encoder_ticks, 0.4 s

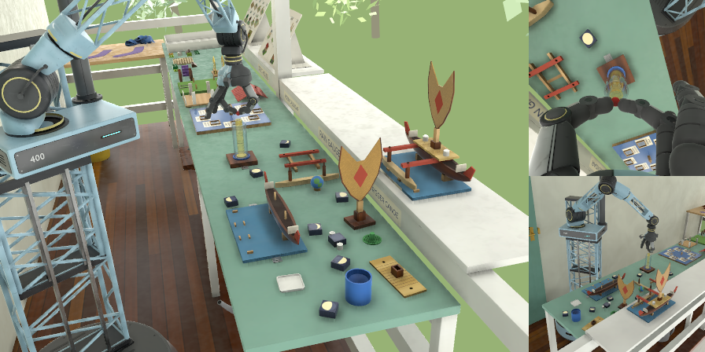R joints -56 49 45 102 -44 49 -88, 79 671 187, 0 0 -100, -87 -50 1, 6, tips 0 -18 158, 30 100 174, 0 12 160, -30 100 174. Torso joints 685. Camera 1463 -458 781, -67 60 -43, 69 73 -6
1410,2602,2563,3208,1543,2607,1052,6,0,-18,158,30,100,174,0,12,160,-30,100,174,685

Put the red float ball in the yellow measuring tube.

1402,2612,2553,3211,1532,2593,1060,0,0,-16,157,30,100,174,0,6,157,-30,100,174,685
